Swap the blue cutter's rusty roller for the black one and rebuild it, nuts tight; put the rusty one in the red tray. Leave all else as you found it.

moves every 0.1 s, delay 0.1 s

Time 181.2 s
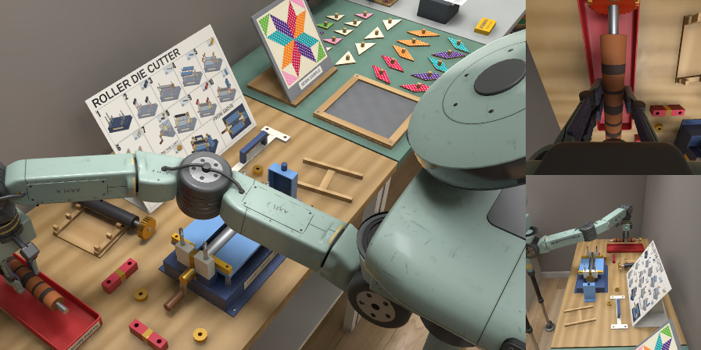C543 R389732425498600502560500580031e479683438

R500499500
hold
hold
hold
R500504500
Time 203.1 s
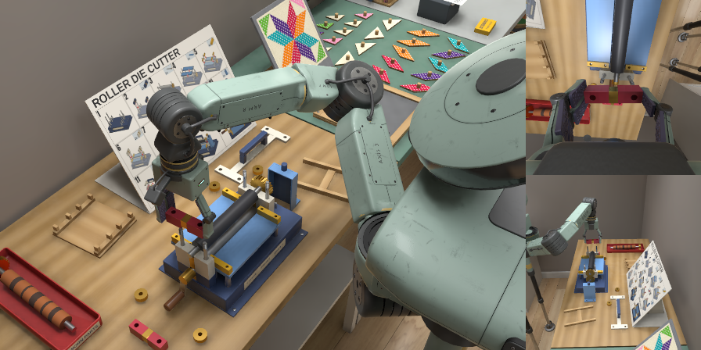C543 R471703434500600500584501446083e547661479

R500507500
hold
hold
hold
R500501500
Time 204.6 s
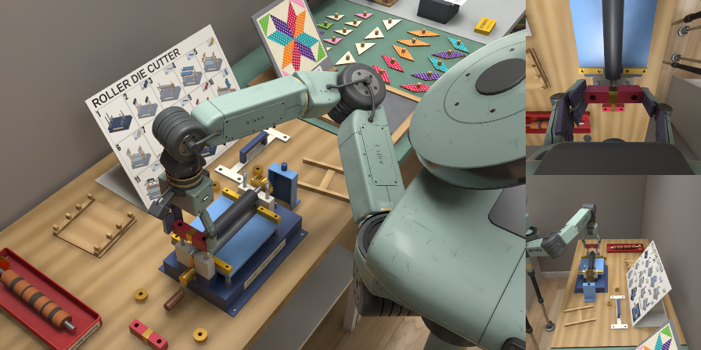C543 R472711434501600500581500442083e548663481

R500505500
R500505500
R500505500
R500505500
R500505500
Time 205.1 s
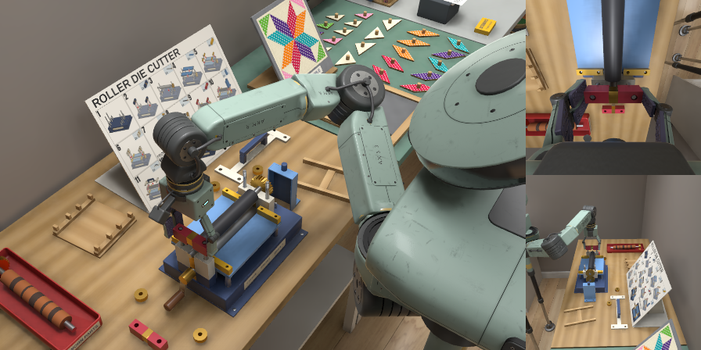C543 R472714434500600500581500442083e548664481

R500505500
R500505500
R500505500
R500505500
R500505500
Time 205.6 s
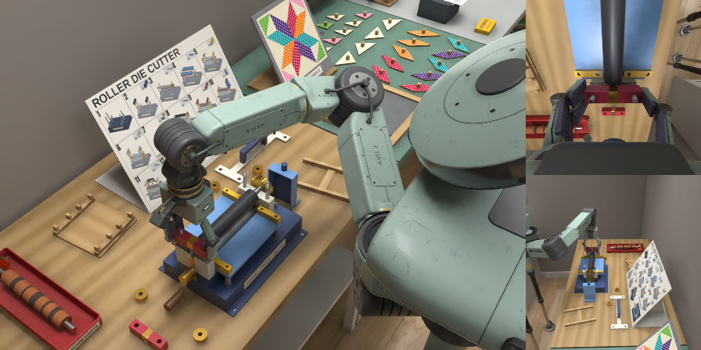C543 R472717434500600500581500442083e548666482

R500505500
R500505500
R500505500
R500503500
R500501500
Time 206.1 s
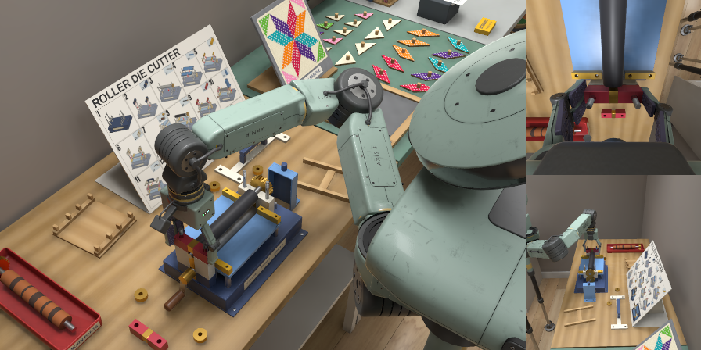C543 R472720434501600500581500442083e548667482

R500500500
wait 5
R500500500500500500515
hold
hold
hold
hold
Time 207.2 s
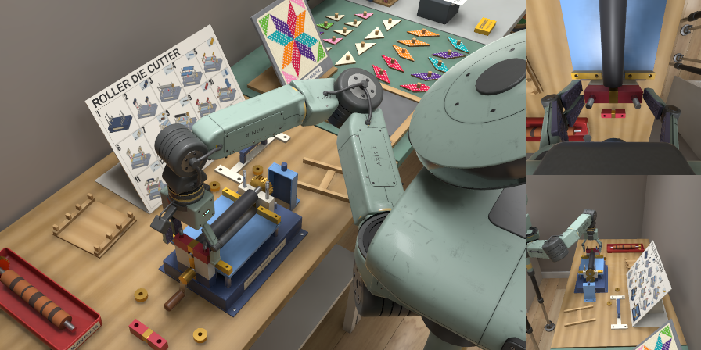C543 R472720434501600500581500442099e547667482

hold
R500496500
R500487500
R498480498
R494479491
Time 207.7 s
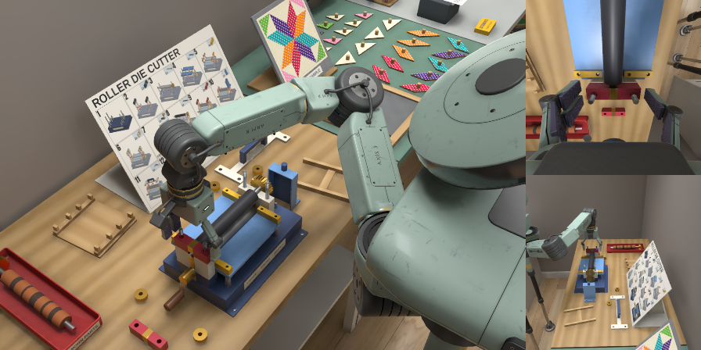C543 R472716434500600500581500442099e548666482

R486489481
R477509470e460510497
R472527463e450520497
R470537460
R472540462500500501500
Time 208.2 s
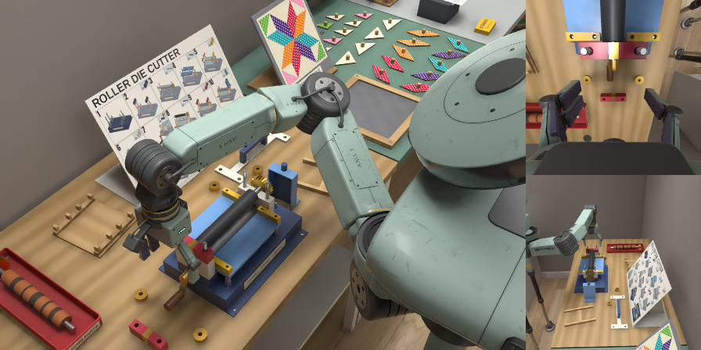C543 R461720419501600500581499442098e531667478

R475543465
R479541472
R487533483
R494521492
R498510497
